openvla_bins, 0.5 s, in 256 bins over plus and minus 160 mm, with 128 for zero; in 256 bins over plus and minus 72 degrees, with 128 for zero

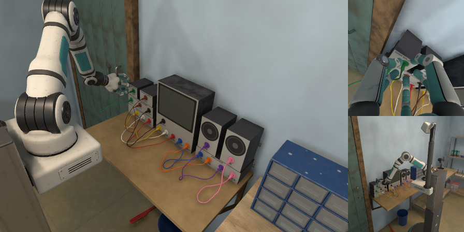R -288 -180 1354, 57 8 82, 58 67 -46, 36, tips 0 -26 147, 29 -9 147, 16 21 146, -15 21 146, -24 -8 147. Base. Camera 853, 7 -83 -55

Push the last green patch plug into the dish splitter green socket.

119 124 122 123 126 132 58 128 126 129 128 128 129 130 130 129 126 130 130 125 126 129 128 128 128
